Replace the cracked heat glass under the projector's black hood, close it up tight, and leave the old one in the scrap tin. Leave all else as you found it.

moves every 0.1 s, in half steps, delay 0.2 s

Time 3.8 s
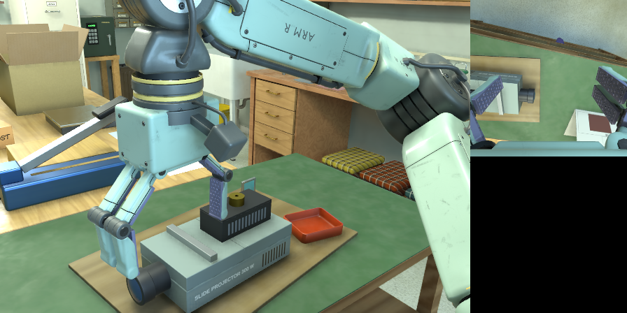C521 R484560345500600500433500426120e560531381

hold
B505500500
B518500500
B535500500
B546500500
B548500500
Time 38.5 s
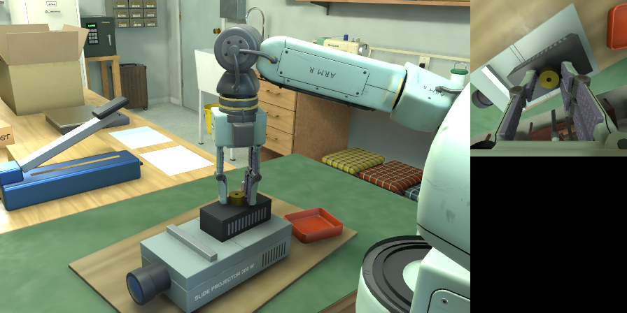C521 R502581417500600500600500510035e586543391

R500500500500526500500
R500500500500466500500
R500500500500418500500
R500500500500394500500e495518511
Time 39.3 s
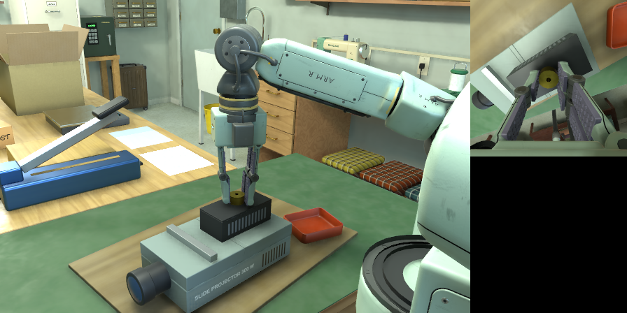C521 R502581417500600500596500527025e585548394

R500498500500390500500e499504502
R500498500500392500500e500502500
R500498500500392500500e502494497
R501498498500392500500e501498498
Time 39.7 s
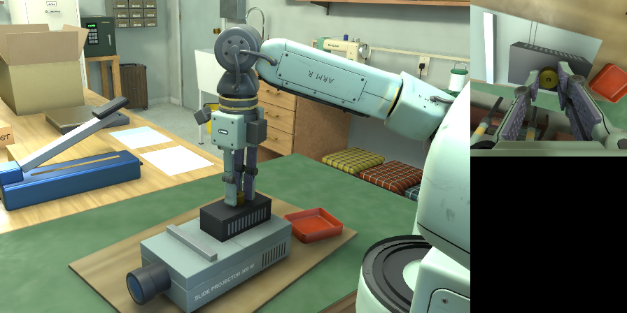C521 R502581417500600500557500582025e585548394

R501498498500390500500e500500500
R501498498500392500500e499504502
R501498498500390500500e501496498
R500498500500392500500e498504503
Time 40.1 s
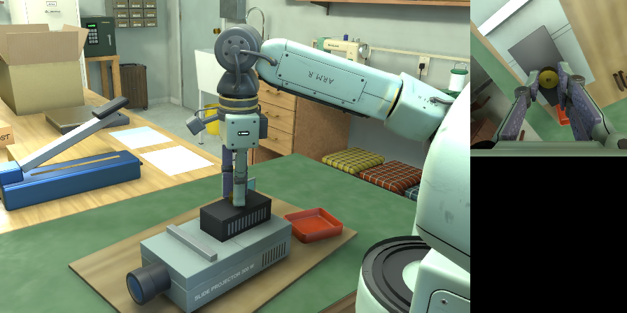C521 R502581417500600500472500596025e585548394

R501498498500390500500e501496498
R500498500498392499500e500498500
R501498498498392499500e498496499
R500498500500392500500e499504502
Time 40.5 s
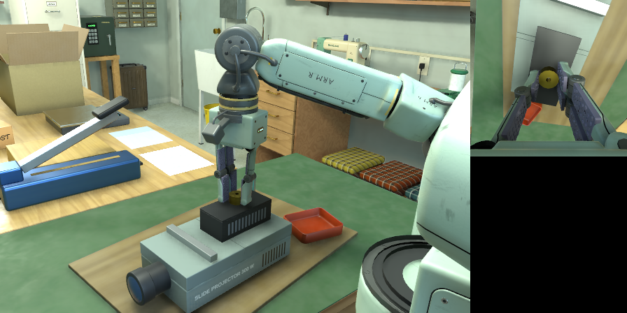C521 R502581417500600500417500555025e585548394

R500496500500390500500e500500500
R500496500500394500500e499494497
R500496500500394500500e498496499
R502496501500392500500
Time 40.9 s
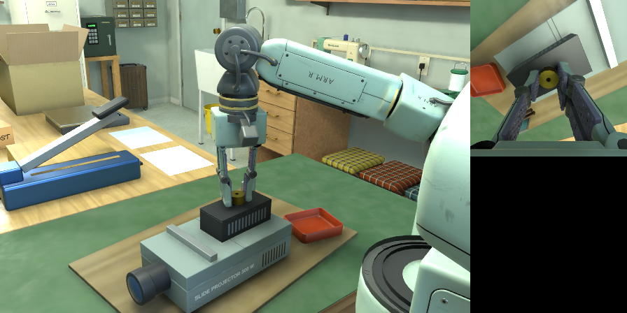C521 R502581417500600500405500470025e585548394

R500498500500396500500
R500500500500434500500
hold
hold
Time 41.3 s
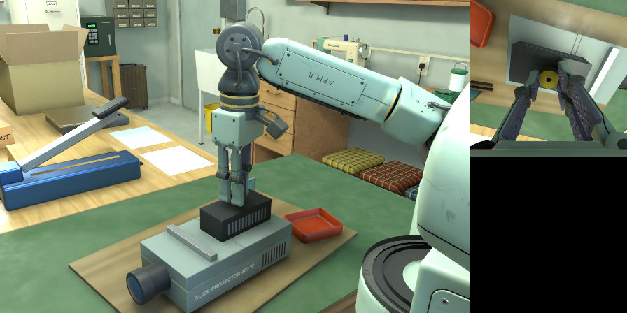C521 R502580417500600500452500412025e584552396

hold
R500486500
R501472503e493478496
R509468515500510500500
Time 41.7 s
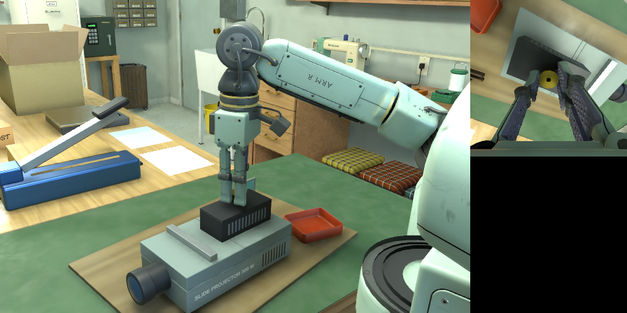C521 R502580417500600500462500408025e584553397

R519476529500520500500
R533494548500528500500
R542510564500534500500
R546522569500536500500
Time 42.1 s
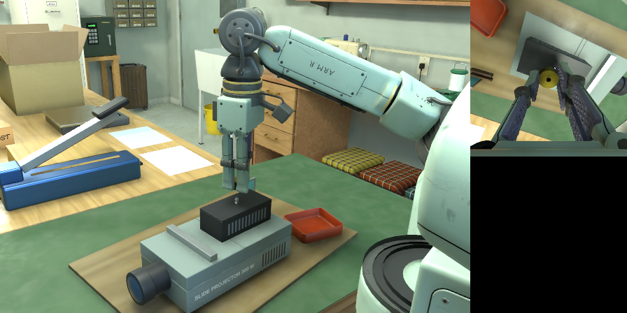C521 R504575420500600500456500410025e583549395

R544530567501536498500
R544536567501538498500
R540538562501538498500e515494488
R540542562502538501500e517482482
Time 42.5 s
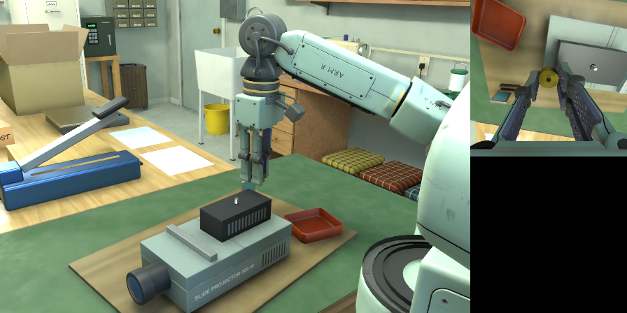C521 R513578434500600499434500425025e587551394

R540542562502536501500e511494491
R539546561502536501500
R536552557501536498500
R535556552501536498500
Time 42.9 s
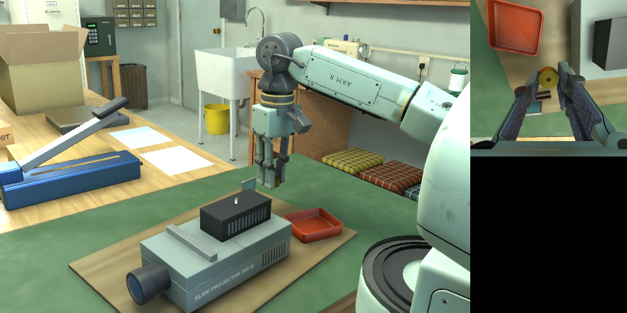C521 R521586446500600499418500443025e589551392

R532560550503536499500
R524560540502534501500
R513556523500528500500
R507544512500516500500
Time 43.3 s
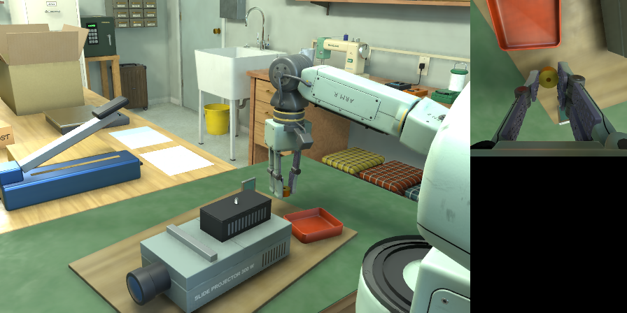C521 R529597457500600499406500467025e590556394

R501528503
R500514500
hold
hold
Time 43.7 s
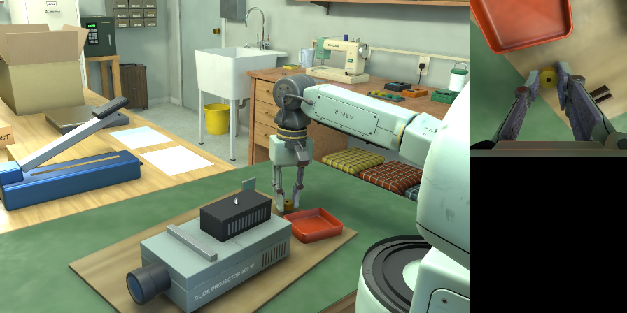C521 R532608462500600499402500483025e591560395

hold
R500506500
R500512500500502500515
hold
hold
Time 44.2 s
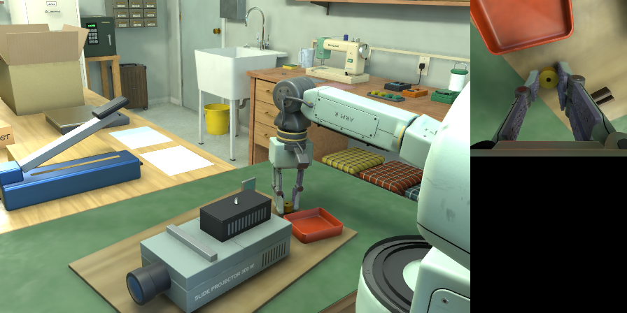C521 R532609462500600500402500482025e591561395

hold
hold
hold
hold
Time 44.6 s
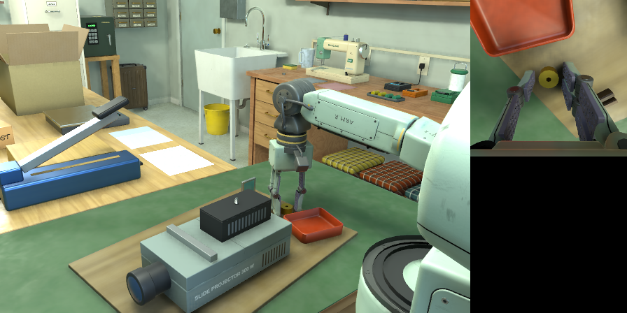C521 R532611462500600500401500483040e591561395

hold
R500484500
R499466497500502500540
R491450485501512498500
R481446471501526498500
R473446458500534500500
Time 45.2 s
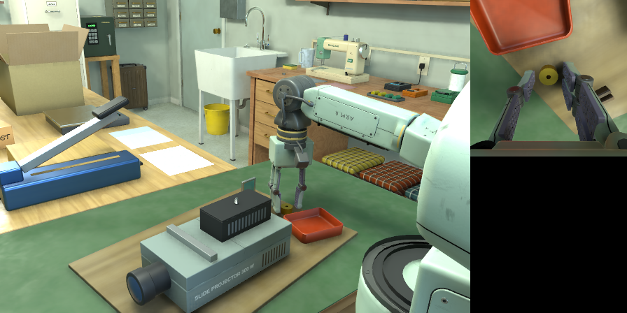C521 R532608462500600500401500483040e591560395

R466448449500536500500
R464454445500536500500
R462456441499538502500
R462458441497538501500
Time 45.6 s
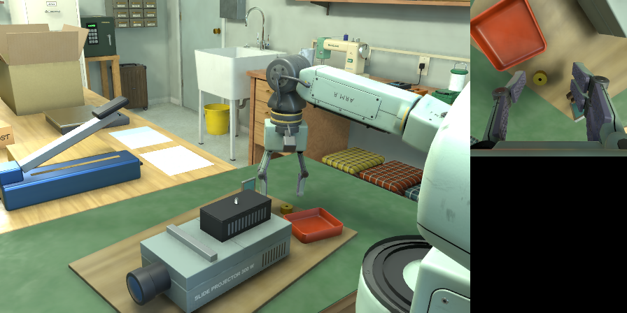C521 R526596454500600501400500506070e590552392

R462460441498538499500
R460462440498538499500e493482496
R460462438499538502500e492492502
R460466438499538502500e491494503
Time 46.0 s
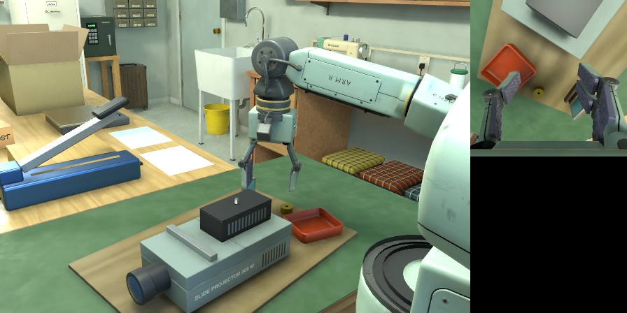C521 R518587441501600500406500533080e590545390

R460468438500538500500e487494506
R460472438498536499500e483494508
R460478440497534501500e481492507
R467488452499528502500e485500509
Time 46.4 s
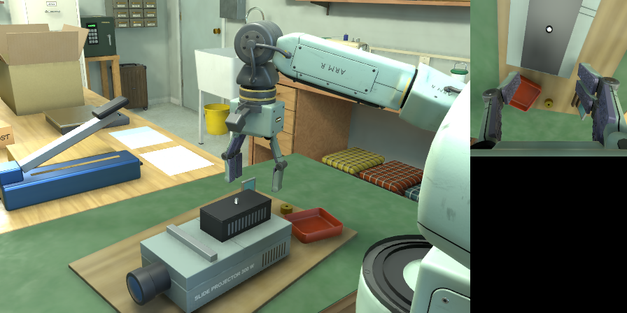C521 R509579428500600501418500558080e588543390

R477494466500520500500e491502506
R488498482
R496500495
hold
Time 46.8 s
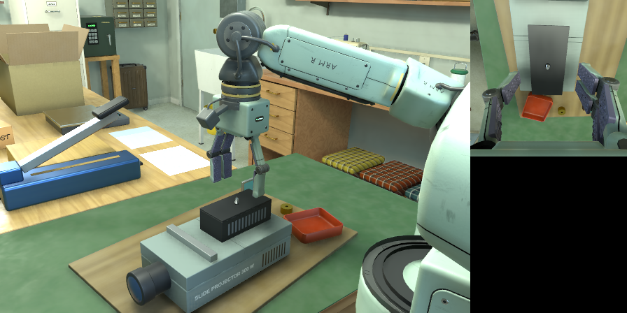C521 R502576418500600501432500573080e585542391

hold
R500522500
R500544500
R500554500
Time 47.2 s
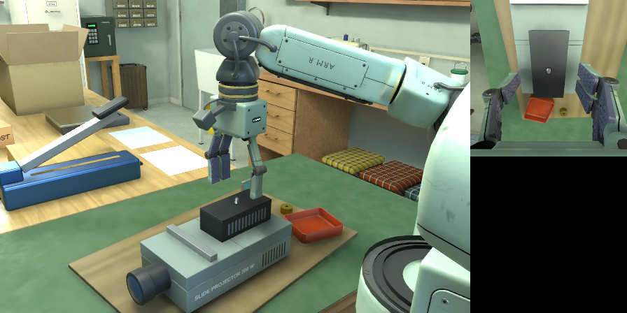C521 R502576417500600500433500574080e584542391

R502548501
R500534500
R500520500
R500508500
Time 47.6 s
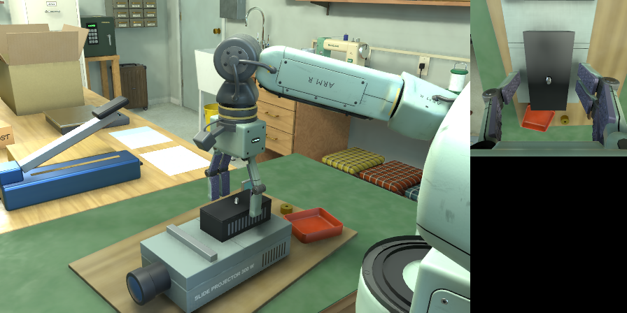C521 R502586417500600500433500574080e586547393

R500502500
hold
R500500500500500500469
hold
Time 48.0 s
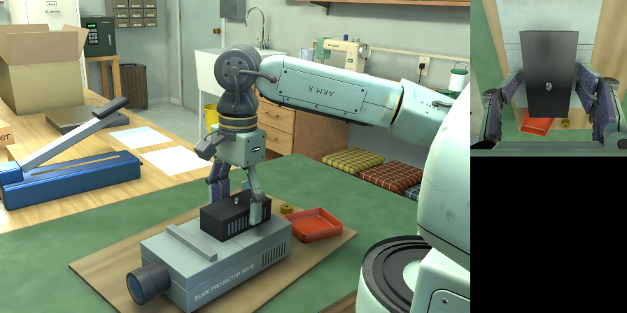C521 R502588417500600500433500574080e587548393

hold
hold
hold
hold
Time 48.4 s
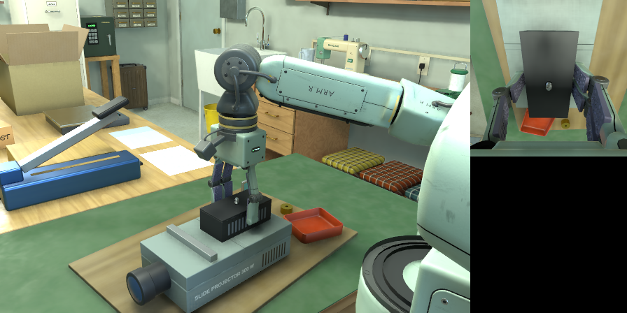C521 R502588417500600500433500574061e587548393

hold
hold
hold
hold
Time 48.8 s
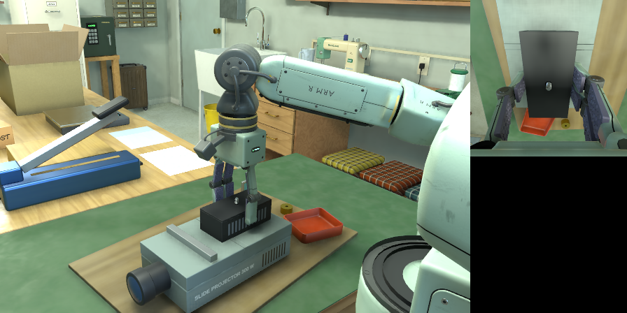C521 R502588417500600500433500574058e587548393

R500482500
R500460500
R498432499
R499418502500502500500
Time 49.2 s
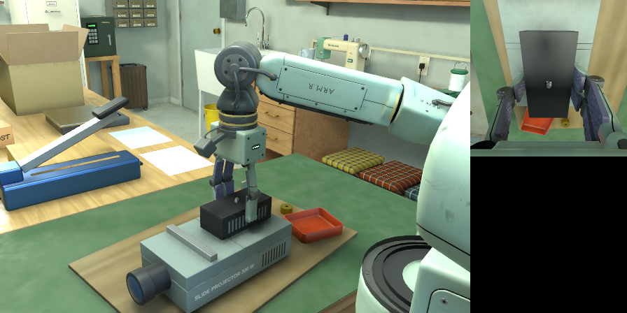C521 R502586417500600500433500574058e586547393

R491428511500504500500e473476504
R481456526500506500500
R465494546500508500500
R452520562500512500500
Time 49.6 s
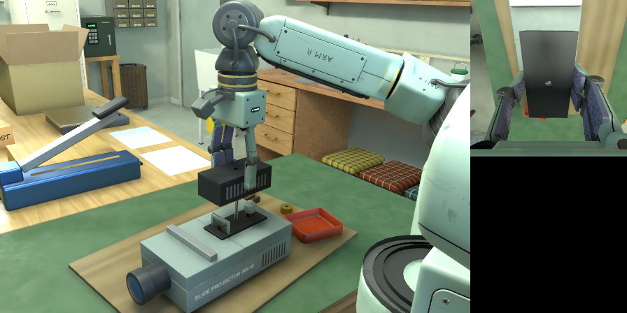C521 R501571418500600500434500575058e583541392

R446540567500514500500
R449552567502514501500
R452560562502514501500
R454568558502514501500
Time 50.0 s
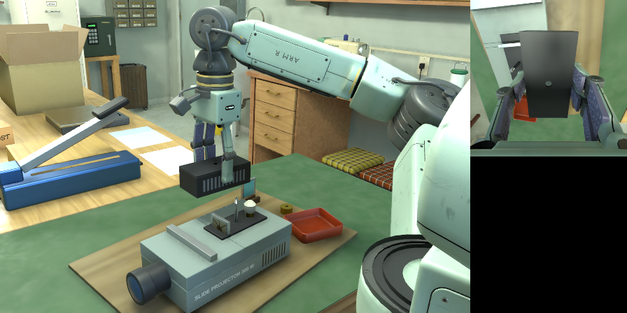C521 R492575429500600499440501580058e572542398

R459578552502514501500
R467582543503512499500
R477582531503512499500
R485572519502510501500
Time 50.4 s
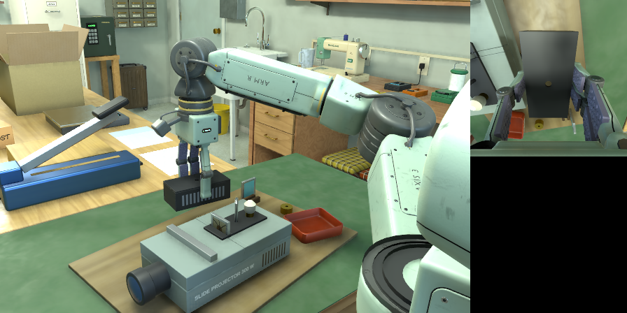C521 R482591443500600499449501586058e562548403

R494552508
R499534502502502501500
R500514500
hold
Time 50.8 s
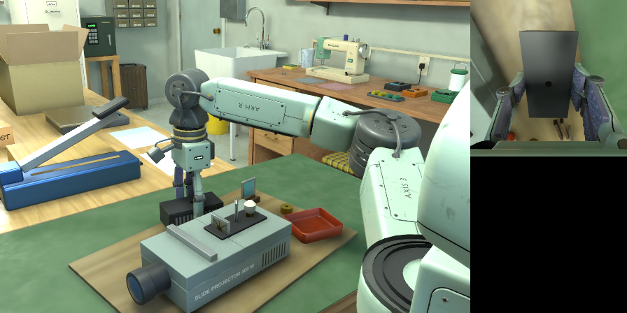C521 R479604446500600500454500589058e559555406

hold
R500506500
R500514500500500500518
hold
hold
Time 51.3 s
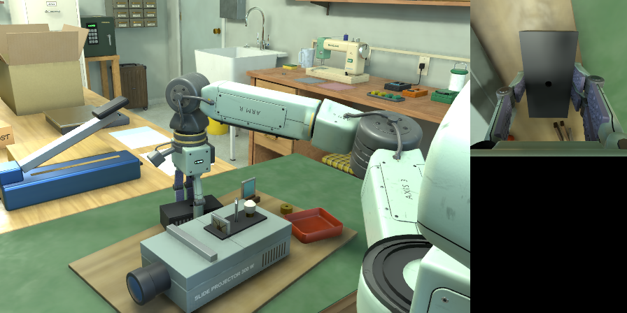C521 R479606446500600500454500589058e560556406

hold
R500500500
hold
hold
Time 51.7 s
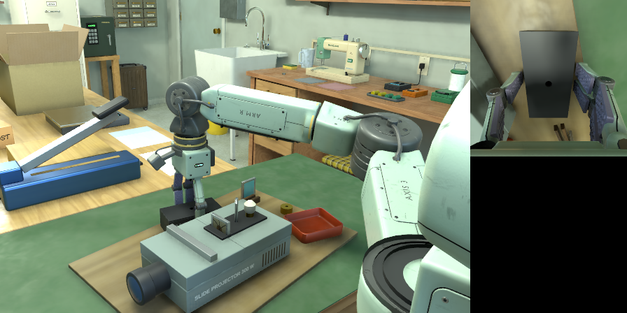C521 R479607446500600500454500589077e560557406

hold
R500474500
R501448498500502500460
R502438494500516500460
R504448491500530500460
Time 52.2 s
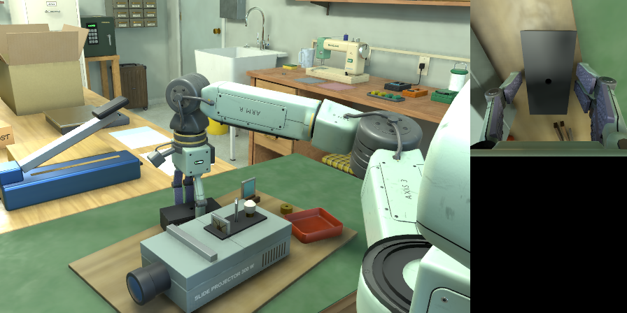C521 R479604446500600500455500589076e560556406

R507456486500536500460
R510458478500538500461
R512460472500538500500
R515466469498538499500
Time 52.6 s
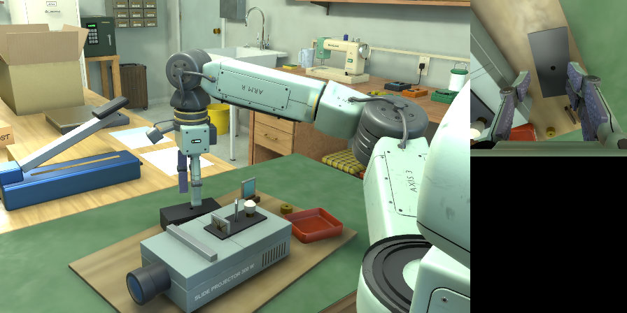C521 R480593444500600500474500597048e560550404

R516470465498538499500
R517472463500538500500
R515474462500538500500
R518476462497538501500
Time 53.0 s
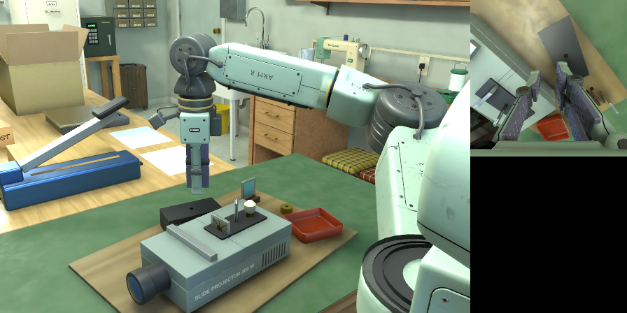C521 R483586437500600500502500600022e564544401

R518478462497536501500e523490487
R518480459500538500500e524502492
R519484457500538500500e524498489
R519484457498538499500e525486483
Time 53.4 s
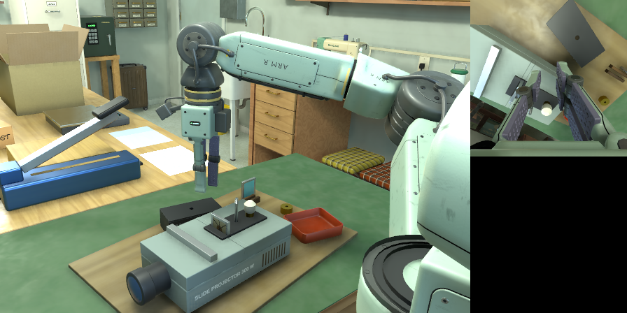C521 R487580428500600500529500596022e569539397

R520486456498538499500e524492485
R520490456500538500500e523508494
R520496456500536500500e524520499
R518498462498534499500e521518502
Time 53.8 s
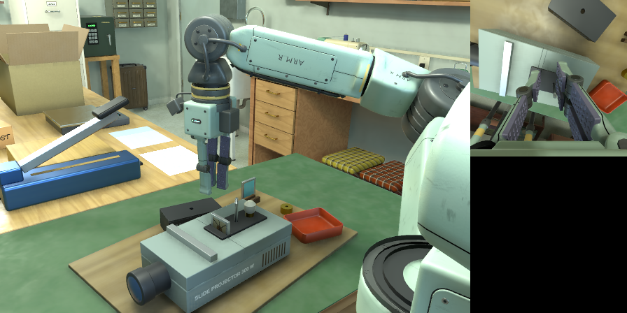C521 R491577419500600500555500584022e575538394

R514502468498528499500e516510498
R510504478498520499500
R505504489498510499500
hold
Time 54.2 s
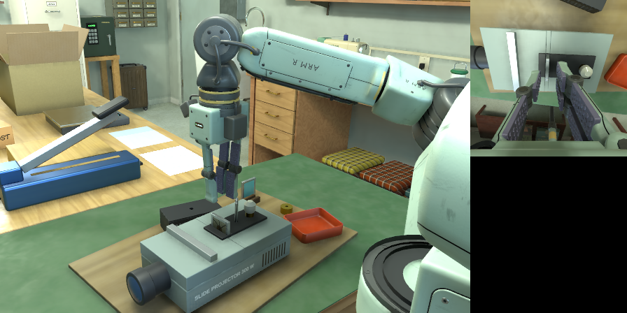C521 R494577412500600501571500570022e579541394

hold
R500522500
R500544500
R500550500
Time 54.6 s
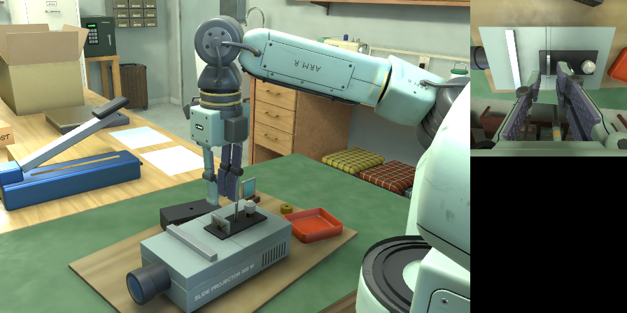C521 R495578411500600500574500567022e580541393

R500544500
R500532500
R500520500
R500508500
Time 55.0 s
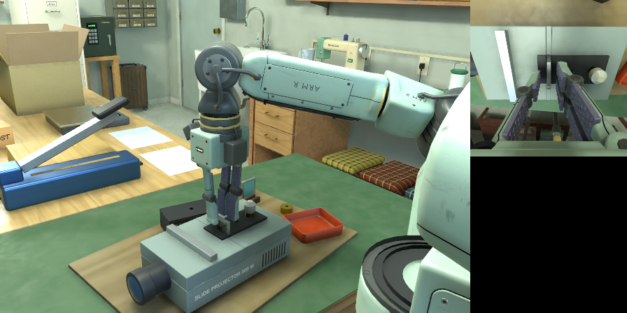C521 R495587410501600500574500567022e581545394

hold
hold
R500500500500500500478
hold
hold
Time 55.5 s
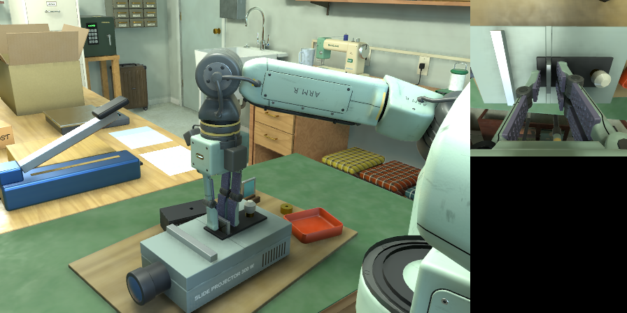C521 R495589410500600500574500567022e582546395

hold
hold
hold
hold
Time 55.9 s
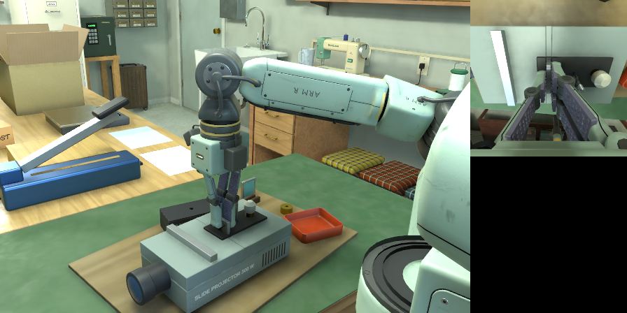C521 R495589410500600500574500567006e582546395

hold
hold
hold
R500490500
